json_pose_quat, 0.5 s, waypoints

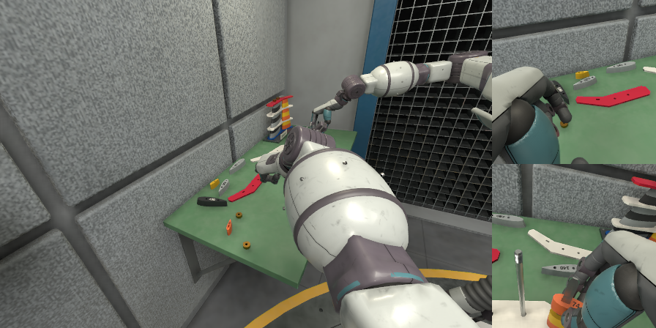R 561 -582 990, 11 27 -96, 82 -56 -7, 10, tips 21 41 154, 33 72 155, 8 71 154. L 676 -49 1027, -12 -43 -89, -97 25 0, 35, tips 23 -20 140, 24 -96 141, 8 -55 92. Base. Camera 587 525 1422, 28 -83 -49, -96 -28 -8
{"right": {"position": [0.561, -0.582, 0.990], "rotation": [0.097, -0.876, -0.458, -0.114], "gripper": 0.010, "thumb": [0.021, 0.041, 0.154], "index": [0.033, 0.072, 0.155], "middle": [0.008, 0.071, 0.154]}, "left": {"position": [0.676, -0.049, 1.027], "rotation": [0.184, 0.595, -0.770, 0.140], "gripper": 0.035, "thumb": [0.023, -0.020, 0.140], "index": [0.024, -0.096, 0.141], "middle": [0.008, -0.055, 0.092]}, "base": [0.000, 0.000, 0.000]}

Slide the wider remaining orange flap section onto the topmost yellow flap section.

{"right": {"position": [0.561, -0.582, 0.971], "rotation": [0.096, -0.877, -0.458, -0.113], "gripper": 0.000, "thumb": [0.022, 0.066, 0.145], "index": [0.031, 0.057, 0.148], "middle": [0.008, 0.059, 0.148]}, "left": {"position": [0.676, -0.049, 1.026]}}
